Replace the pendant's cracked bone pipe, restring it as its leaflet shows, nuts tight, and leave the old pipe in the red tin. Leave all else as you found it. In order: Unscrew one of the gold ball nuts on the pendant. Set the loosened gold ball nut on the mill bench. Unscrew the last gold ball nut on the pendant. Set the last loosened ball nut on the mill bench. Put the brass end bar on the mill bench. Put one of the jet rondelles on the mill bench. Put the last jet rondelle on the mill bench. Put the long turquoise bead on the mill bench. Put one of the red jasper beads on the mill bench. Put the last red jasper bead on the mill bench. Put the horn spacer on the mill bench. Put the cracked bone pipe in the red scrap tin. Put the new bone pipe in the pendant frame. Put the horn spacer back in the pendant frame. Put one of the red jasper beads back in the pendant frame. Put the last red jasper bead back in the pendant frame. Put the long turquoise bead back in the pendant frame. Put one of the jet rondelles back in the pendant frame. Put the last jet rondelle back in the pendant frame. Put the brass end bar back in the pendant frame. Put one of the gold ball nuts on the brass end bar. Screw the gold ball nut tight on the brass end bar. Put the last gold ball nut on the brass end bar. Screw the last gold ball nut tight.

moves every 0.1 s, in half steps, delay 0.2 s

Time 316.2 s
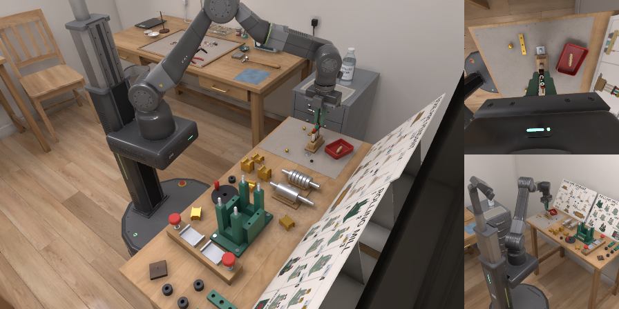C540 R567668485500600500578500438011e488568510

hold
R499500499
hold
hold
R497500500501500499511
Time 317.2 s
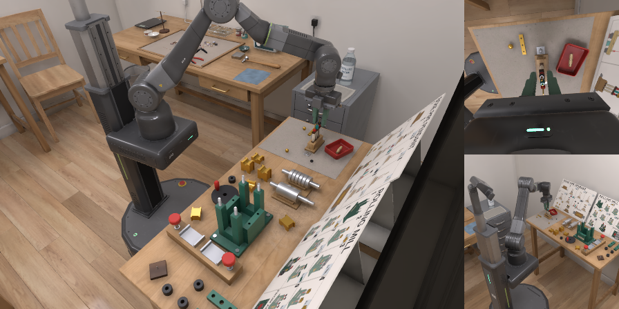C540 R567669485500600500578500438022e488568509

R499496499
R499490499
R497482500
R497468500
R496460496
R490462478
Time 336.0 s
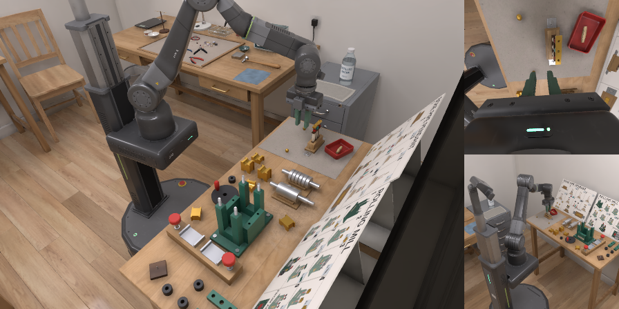C540 R547667477500600500578500438022e475557506

R470554495
R484544497
R493532499
R496520499
R497510500
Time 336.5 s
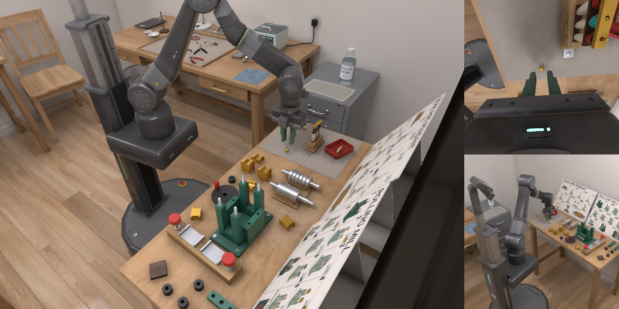C540 R538681475500600500578500438022e477559504

R499506501
hold
hold
R499498499
hold
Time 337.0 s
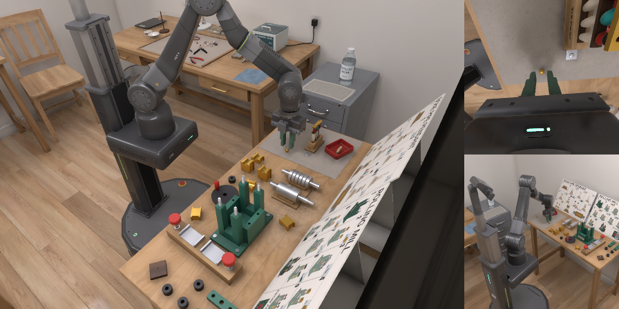C540 R538685475500600500578500438022e479561504

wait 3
R497510500
R497522500
R499524499
R499518499
R499512499
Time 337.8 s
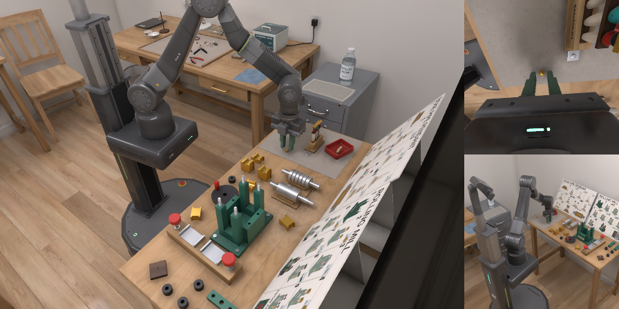C540 R538688475500600500578500438022e480562504

R497506500
hold
R500500500
hold
hold
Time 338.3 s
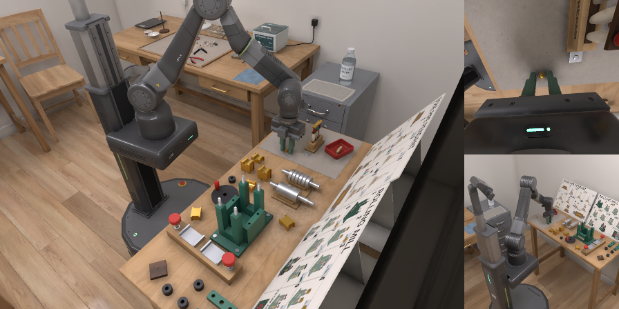C540 R538690475500600500578500438022e482563503

R497498500501500499478
hold
hold
hold
hold
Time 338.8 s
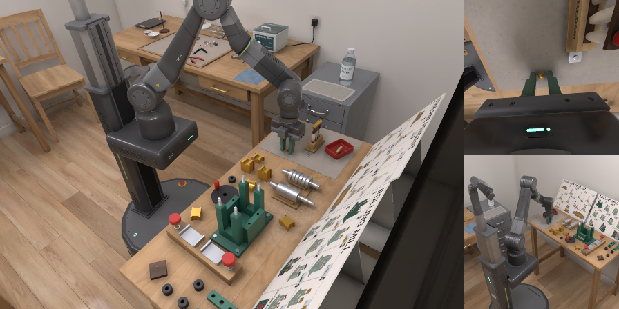C540 R538691475500600500578500438012e482563503

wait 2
R497494500
R497486500
R499478501
R500470500500498500500
R504454501500484500500
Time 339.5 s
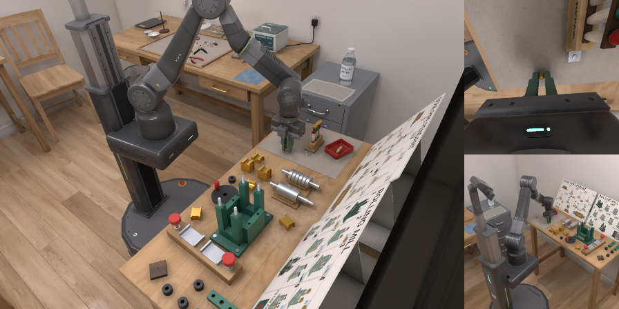C540 R538689475501600500578500438012e481563503

R510438504500470500500
R528422511500464500500
R546414517500464500500
R564420522500464500500
R574434525500462500500
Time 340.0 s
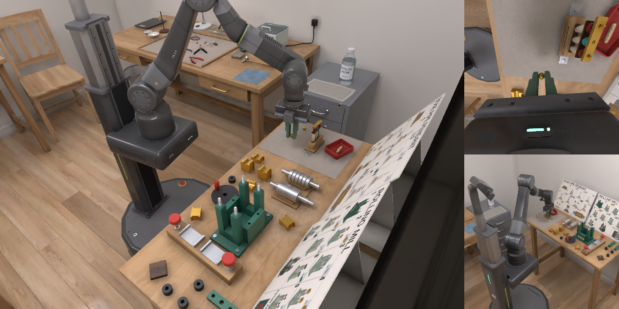C540 R545670477501600500592500460012e475557506

R580452528500462500500
R574466525500462500500
R543482514500454500500
R514494505501446499500
R512506505501450499500
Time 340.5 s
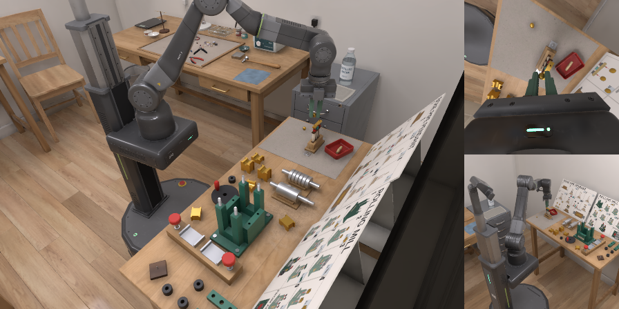C540 R563658483500600500600500493012e481562509

R522514509500462500500
R519516506500480500500
R506510502
R497502500
R496502499
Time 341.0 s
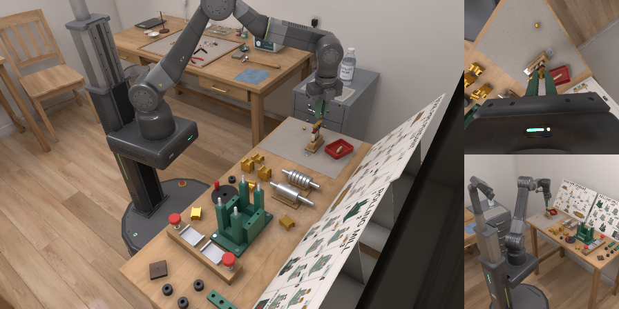C540 R567661485499600500596500526012e486566510

hold
R499498499500498500500
hold
R497498500
hold
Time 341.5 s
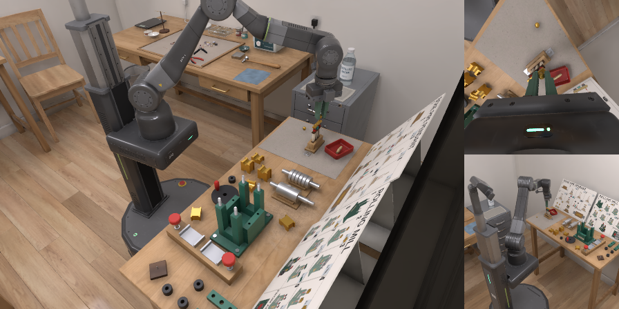C540 R567662485500600500596500527012e486566509

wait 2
R497500500
R497504500
R499506499
R499506499
R497506500
R497508500
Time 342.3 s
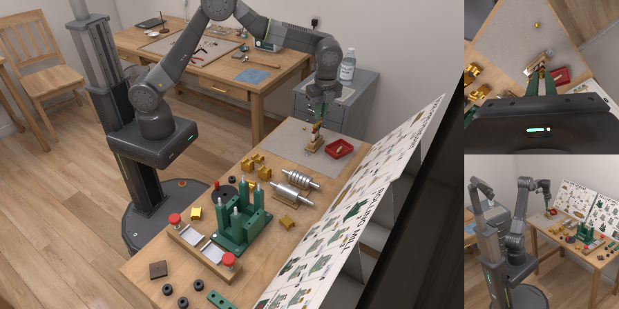C540 R567663485500600500596500527012e486566509

R497506500
hold
hold
R497500500500546500500
R497500500500592500500
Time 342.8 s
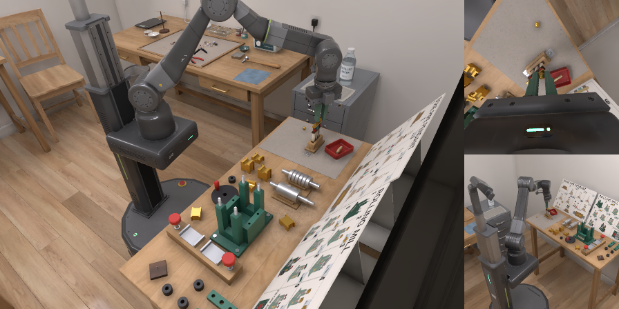C540 R567664485500600500596500527012e487567509

R497500500500606500500
R497500500500606500500
R497500500500606500500
R497500500500606500500
R497500500501606501500
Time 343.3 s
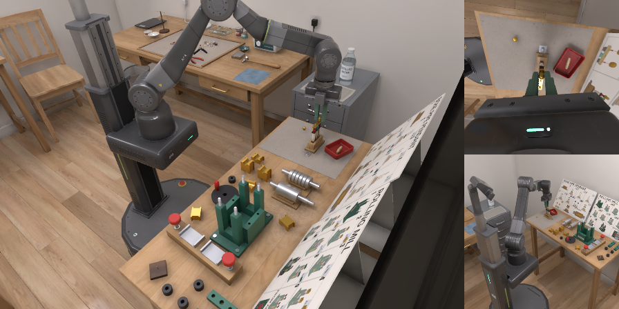C540 R567664485501600500578499438012e486566510

R499500499501608501500
R499500499500608500500
R497500500500606500500
R497500500500606500500
R497500500500606500500
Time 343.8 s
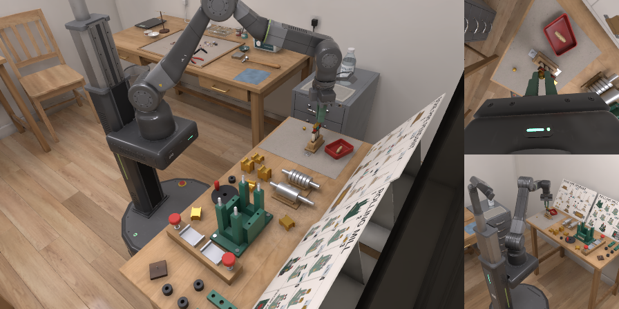C540 R567664485500600500488500401012e487567510

R497500500500608500500
R499500499500608500500
R499500499500606500500
R499500499500606500500
R497500500500606500500
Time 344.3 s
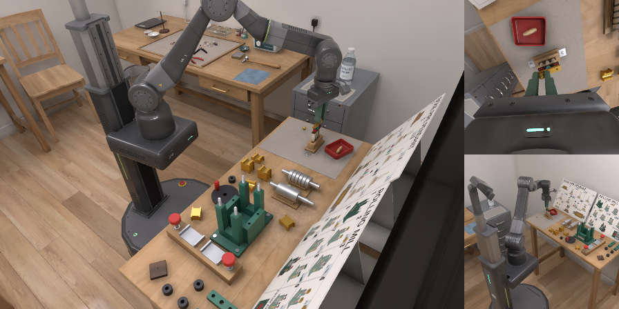C540 R567664485500600500409500458012e487567510

R497500500500608500500
R496500499500608500500
R496500499500606500500
R496500499500606500500
R497500497500608500500
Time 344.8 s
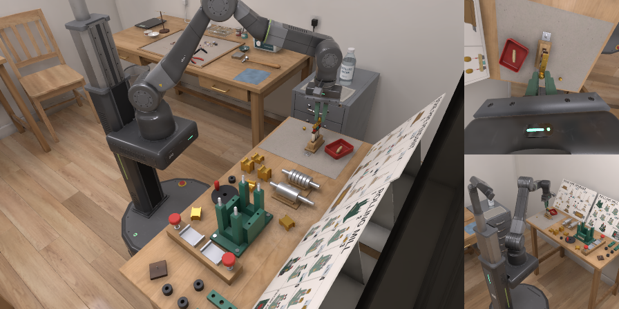C540 R567665485500600500412500547012e487567510

R497500497500608500500
R497500500500600500500
R497500500500562500500
hold
hold
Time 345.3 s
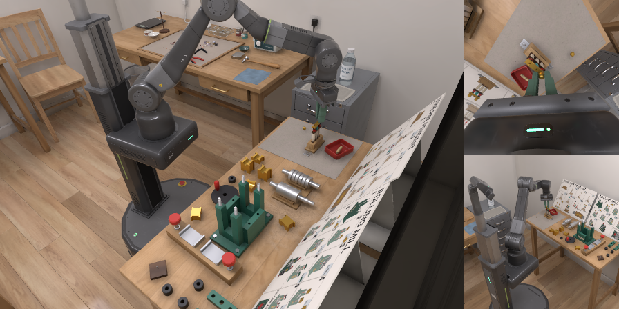C540 R567665485500600500489500599012e487567510

hold
R496500499500500500510
R496500499500500500507
hold
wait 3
R499496499500474500500
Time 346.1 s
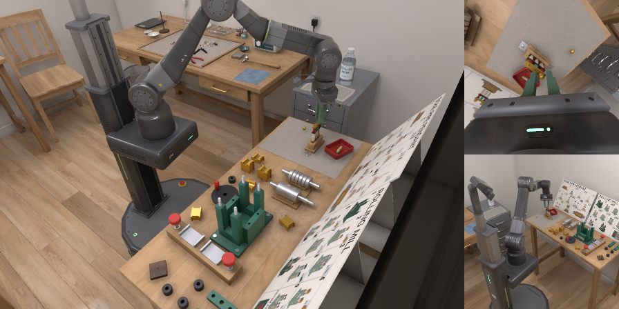C540 R567665485500600500491500600022e487567510

R500496500500430500500
R497498500500400500500
R497498500500392500500
R499498499500390500500
R499498499500390500500
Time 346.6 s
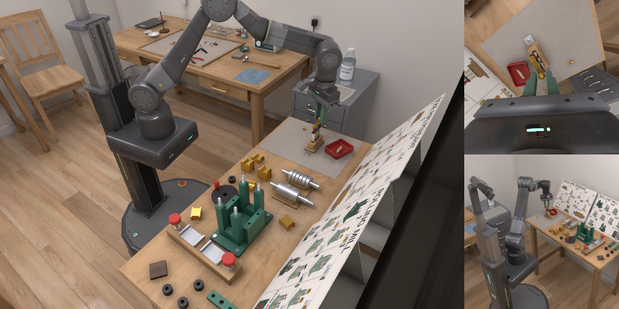C540 R567665485500600500439500580019e487567510

R497498500500390500500
R497498500500390500500
R497498500500390500500
R499500499500390500500
R499498499501390501500
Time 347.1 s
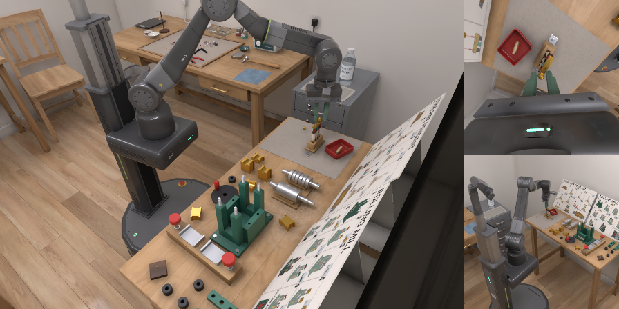C540 R567665485500600499400500498019e487567510

R497498500501390501500
R497498500500390500500
R497498500501390499500
R497498500500390500500
R499498499500392500500
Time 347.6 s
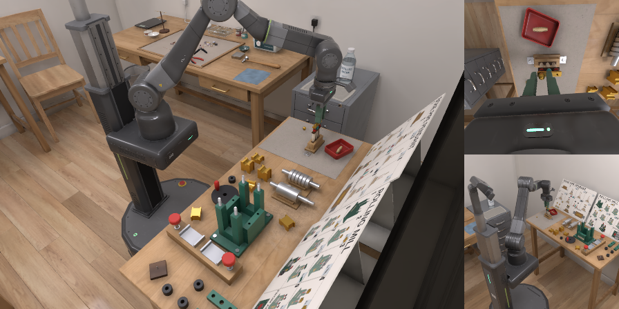C540 R567665485500600500462500408019e487567510

R497498500500392500500
R497500500500390500500
R497498500500390500500
R499498499500390500500
R499498499501390499500
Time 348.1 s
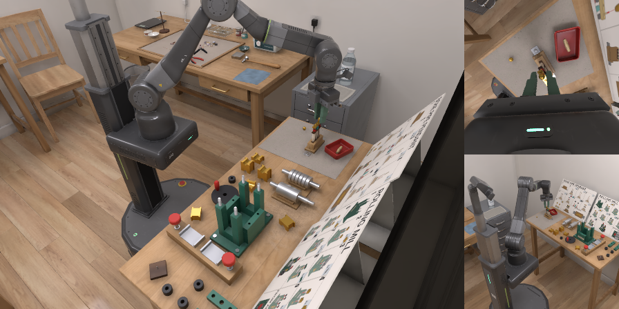C540 R567665485500600500561500420019e487567510

R497498500500390500500
R497498500500390500500
R497498500500390500500
R499498499500390500500
R497498500501390499500
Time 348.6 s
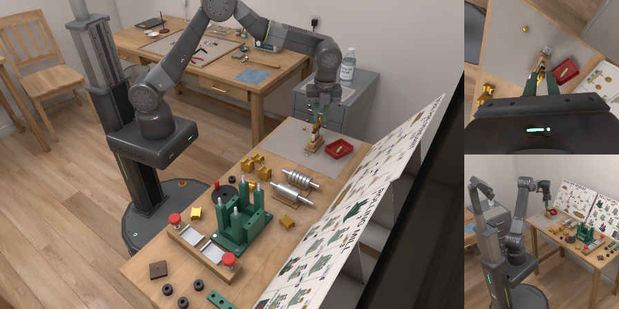C540 R567665485500600500600500502019e487567510

R497498500501390499500
R499498499500390500500
R499498499500416500500
R497498500500460500500
R497498500
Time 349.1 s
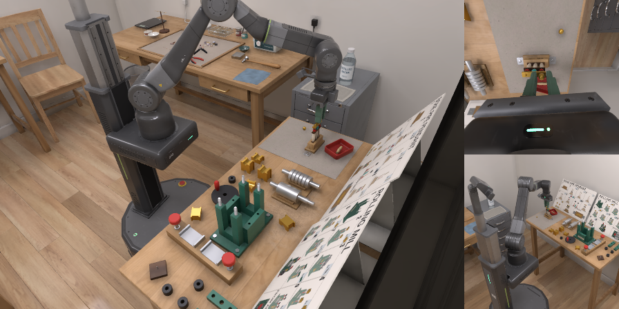C540 R567665485500600500548500588019e487567509

hold
hold
R499498499501500499481
hold
hold
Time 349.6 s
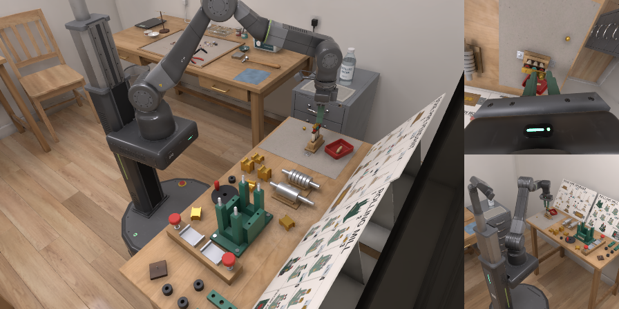C540 R567665485499600500532500595019e487567510

R497498500
hold
hold
R497498500500526500500
R497498500499570501500
R497498500499600501500
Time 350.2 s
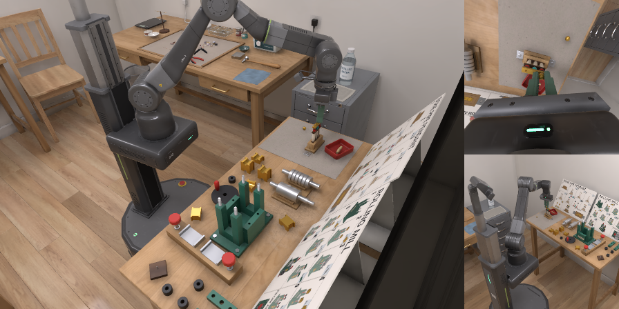C540 R567665485500600500534500594012e487567509

R497498500500608500500
R497498500500610500500
R497498500500610500500
R499498499500610500500
R499498499500610500500
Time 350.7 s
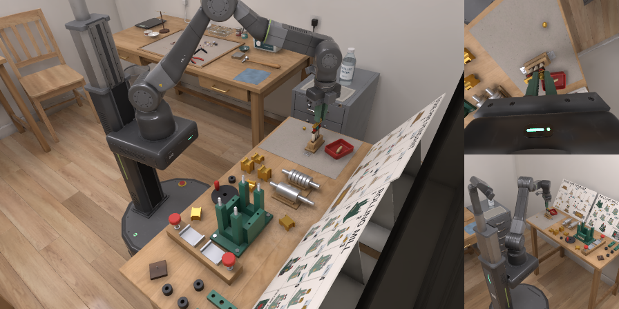C540 R567665485500600500593500537012e487567509

R497498500500610500500
R497498500500610500500
R497498500500610500500
R496498499500610500500
R496498499500608500500
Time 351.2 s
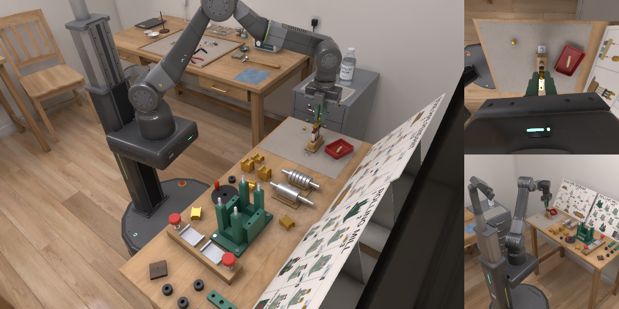C540 R567665485501600500578500438012e487567510

R497498500501608501500
R499498499501610501500
R499498499500610500500
R497498500500610500500
R497498500500610500500
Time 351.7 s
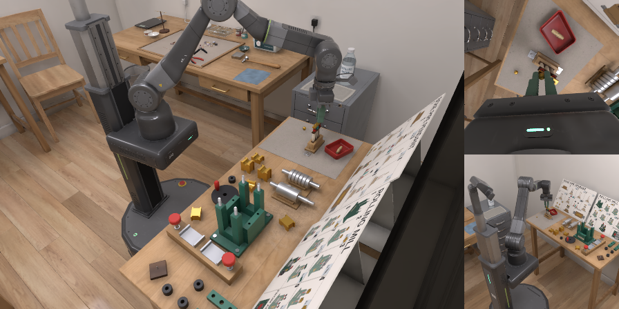C540 R567665485500600500486500401012e487567509

R497498500500610500500
R497498500500610500500
R497498500500610500500
R497498500500610500500
R497498500500610500500
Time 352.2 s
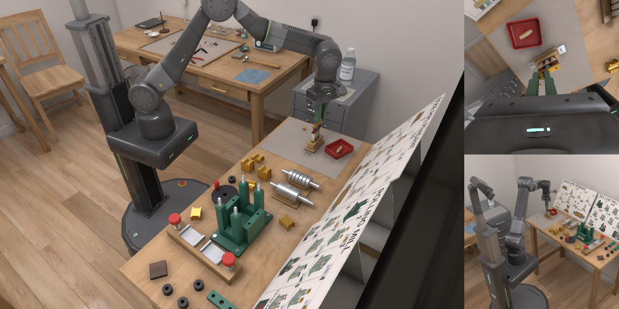C540 R567665485500600500404500473012e487567510

R497498500500610500500
R497498500500610500500
R497498500500610500500
R497498500500610500500
R499498499500610500500
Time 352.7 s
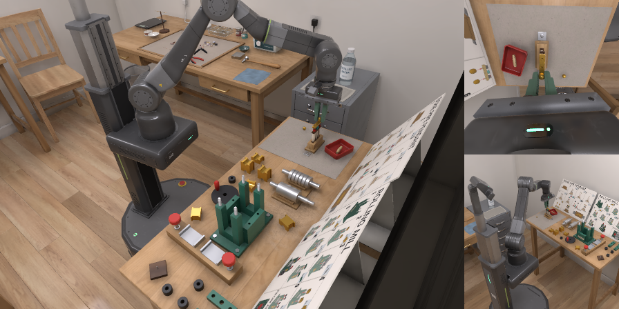C540 R567665485500600500421500562012e487567510

R499498499500584500500
R496498499500540500500
hold
hold
hold
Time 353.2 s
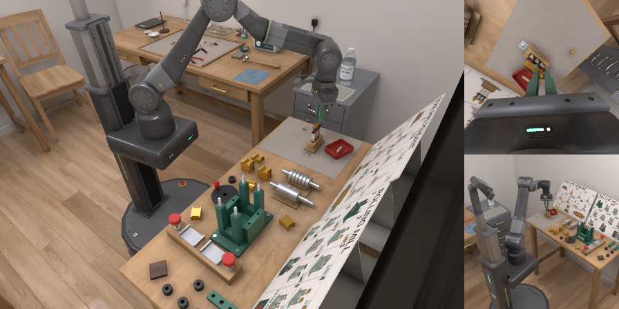C540 R567665485500600500490500599012e487567509

R499498499500500500510
R499498499500500500508
hold
hold
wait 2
R497498500500476500500
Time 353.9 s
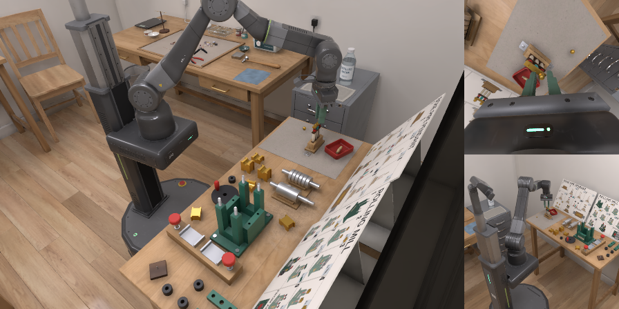C540 R567665484500600500490500600020e487567509

R497498500500432500500
R497498500500400500500
R497498500500390500500
R497498500500390500500
R499498499500390500500
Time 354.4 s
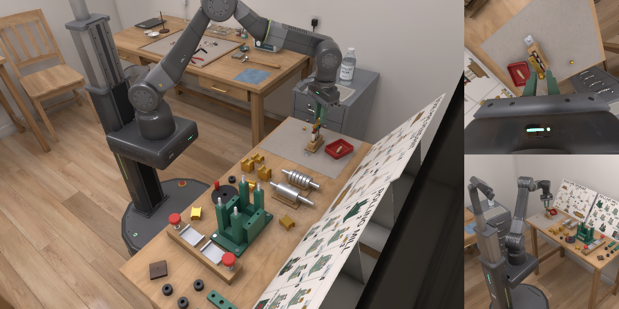C540 R567665485500600500439500580020e487567510

R499498499500390500500
R497498500500390500500
R497498500500390500500
R497498500500390500500
R499498499501390501500
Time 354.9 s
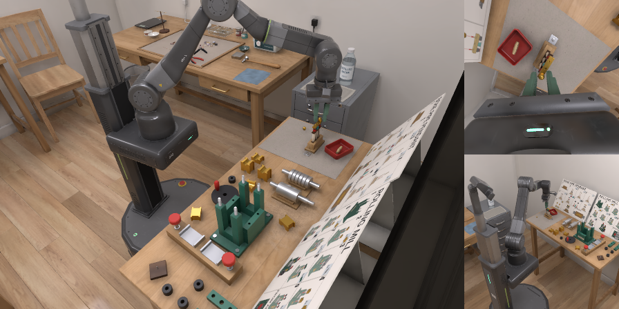C540 R567665485500600499401500487020e487567510

R499498499501390501500
R499498499500392500500
R497498500500392500500
R497498500500390500500
R497498500501390499500
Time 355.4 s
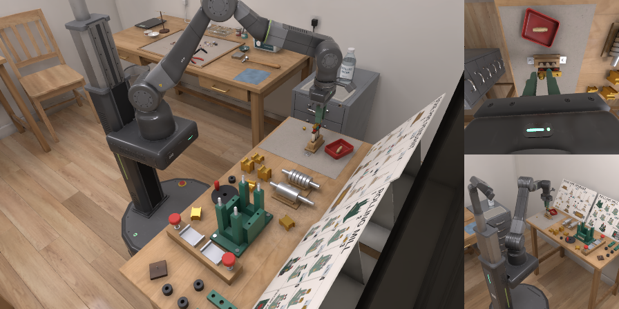C540 R567665484500600500452500412020e487567510

R497498500501390499500
R497498500500390500500
R497498500500390500500
R499498499500390500500
R499498499500390500500
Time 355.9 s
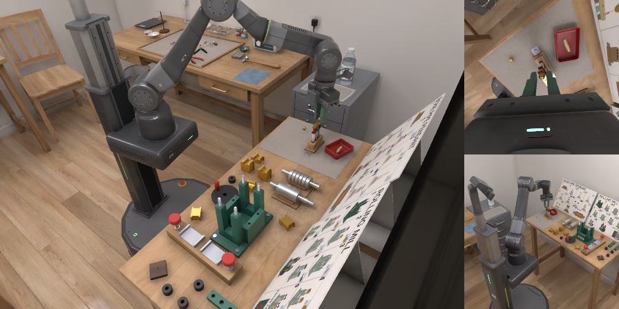C540 R567665485500600500552500414020e487567509

R497500500500390500500
R497498500500390500500
R497498500501390499500
R497498500501390499500
R499498499499390499500
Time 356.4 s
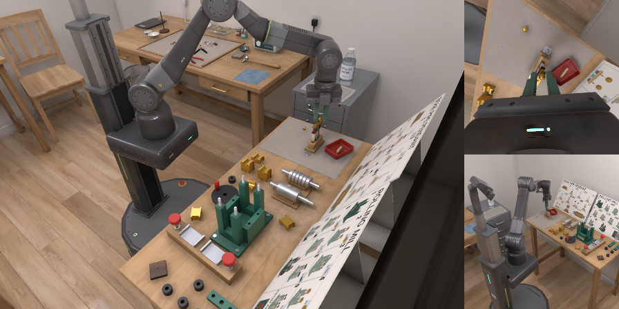C540 R567665485499600500600501502020e487567509

R499498499499390499500
R497498500500390500500
R497498500500416500500
R497498500500460500500
hold
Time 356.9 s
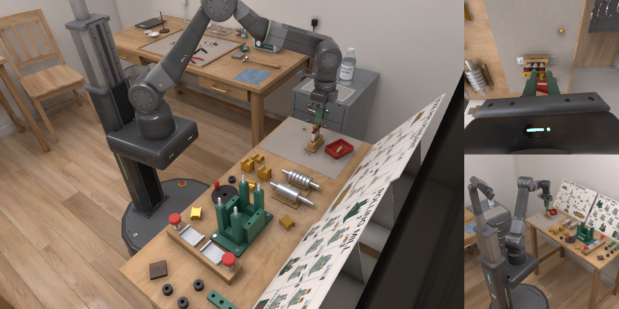C540 R567665485500600500548500588020e487567510

R499498499
hold
R497498500501500499481
R497498500
hold
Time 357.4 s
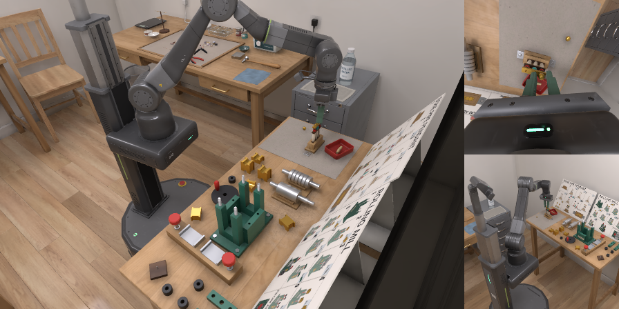C540 R567665485500600500531500595020e487567510

hold
hold
hold
R499498499500526500500
R499498499500570500500
R497498500500600500500
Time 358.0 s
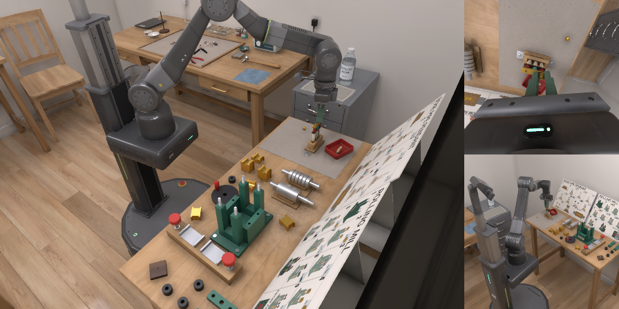C540 R567665485500600500534500594012e487567509

R497498500500608500500
R497498500499610501500
R497498500499610501500
R497498500500610500500
R497498500500610500500
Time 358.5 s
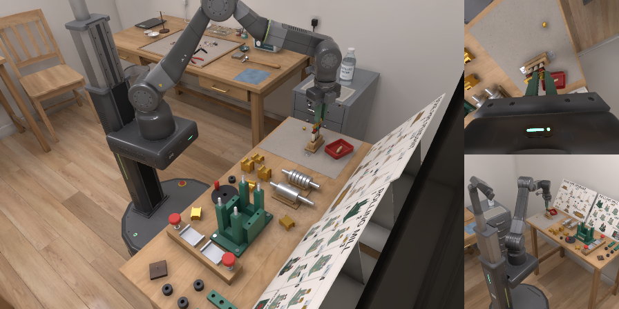C540 R567665485500600500593500537012e487567509

R499498499500610500500
R499498499500610500500
R496498499500610500500
R496498499500610500500
R497498500500610500500
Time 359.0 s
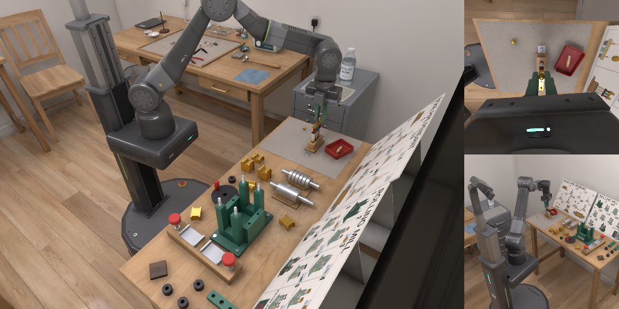C540 R567665485500600500578500438012e487567510

R497500500500610500500
R497498500500610500500
R497498500501610499500
R499498499501608499500
R499498499500608500500
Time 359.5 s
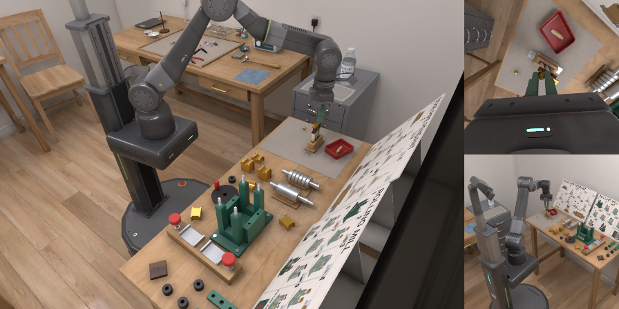C540 R567665485500600499485499401012e487567510

R497498500500610500500
R497498500500610500500
R497498500500610500500
R497498500500610500500
R497498500500610500500
